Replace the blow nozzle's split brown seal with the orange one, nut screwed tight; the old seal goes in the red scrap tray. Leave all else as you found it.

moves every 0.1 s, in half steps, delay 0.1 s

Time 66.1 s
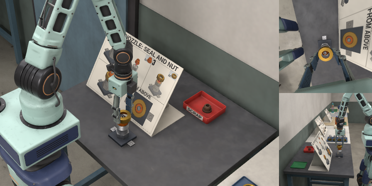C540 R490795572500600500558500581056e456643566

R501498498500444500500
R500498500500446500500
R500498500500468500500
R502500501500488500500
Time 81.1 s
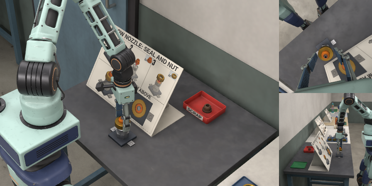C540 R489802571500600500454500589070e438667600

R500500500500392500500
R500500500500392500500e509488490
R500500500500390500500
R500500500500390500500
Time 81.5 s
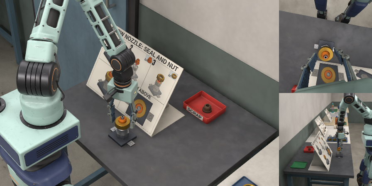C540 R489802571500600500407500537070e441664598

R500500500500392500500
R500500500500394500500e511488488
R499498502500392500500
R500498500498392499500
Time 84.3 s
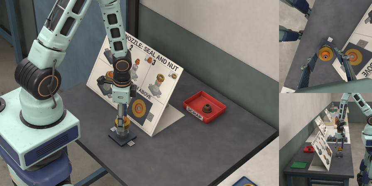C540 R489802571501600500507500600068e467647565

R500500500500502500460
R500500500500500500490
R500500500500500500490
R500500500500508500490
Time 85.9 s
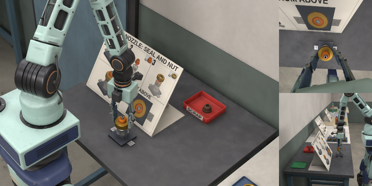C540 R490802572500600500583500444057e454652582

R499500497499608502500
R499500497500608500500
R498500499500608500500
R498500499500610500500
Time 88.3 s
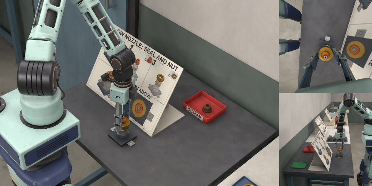C540 R489803572500600499535501594058e436670603

R501500498500504500523
hold
hold
hold
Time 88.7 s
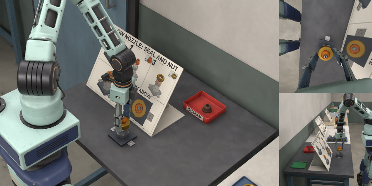C540 R489803571500600500536500593069e437670603

hold
hold
R500492500
R500478500
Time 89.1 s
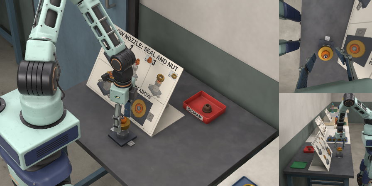C540 R489803571500600500537500593081e437670603

R500458500501498498500
R506432499502498497500
R522426496503494492500
R546436490504488483500
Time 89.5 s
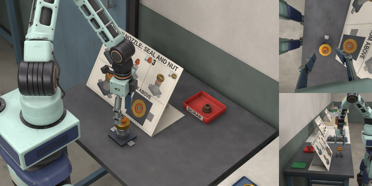C540 R491791571502600501535498594081e432662598

R562450487506482477500e496466466
R566460484507482476500
R568466485508482474500
R565468486505482475500
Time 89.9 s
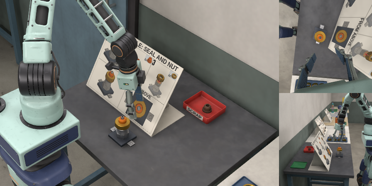C540 R504780568518598507522489597081e430654589

R554472488505486479500
R537482491504490483500
R521490495502494489500
hold
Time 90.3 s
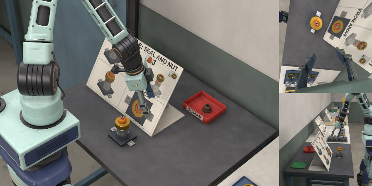C540 R514775566531594513510483598081e435648582

R502498501
hold
hold
hold
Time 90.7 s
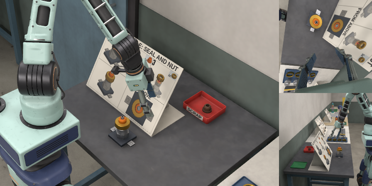C540 R515775566532594514510483598081e435647581

hold
hold
hold
hold
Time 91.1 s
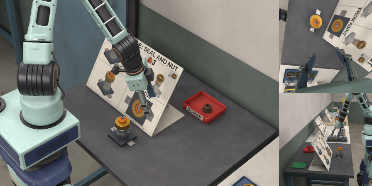C540 R515775566532594514510483598081e435647581

hold
hold
hold
hold
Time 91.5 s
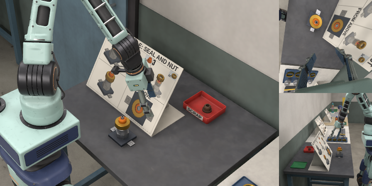C540 R515775566532594514510483598081e435647581

done
